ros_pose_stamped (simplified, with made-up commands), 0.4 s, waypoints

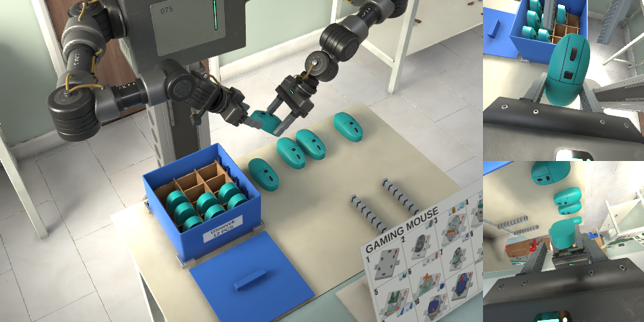R 421 45 1088, -1 71 -71, -100 -1 1, 68. L 420 112 1030, 0 -71 -71, -100 0 1, 60. Base. Camera 1392 -442 2078, -62 29 -73, 44 90 -2
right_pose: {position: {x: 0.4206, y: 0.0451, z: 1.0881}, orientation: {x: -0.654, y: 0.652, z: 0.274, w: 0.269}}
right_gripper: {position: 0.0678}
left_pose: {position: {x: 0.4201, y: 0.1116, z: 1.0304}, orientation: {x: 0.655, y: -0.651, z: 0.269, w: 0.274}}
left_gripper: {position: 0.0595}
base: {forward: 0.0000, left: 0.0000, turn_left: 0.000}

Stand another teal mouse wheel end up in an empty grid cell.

right_pose: {position: {x: 0.4212, y: 0.0670, z: 1.0659}, orientation: {x: -0.655, y: 0.651, z: 0.275, w: 0.268}}
right_gripper: {position: 0.0278}
left_pose: {position: {x: 0.4205, y: 0.1120, z: 1.0302}, orientation: {x: 0.655, y: -0.651, z: 0.269, w: 0.274}}
left_gripper: {position: 0.0498}
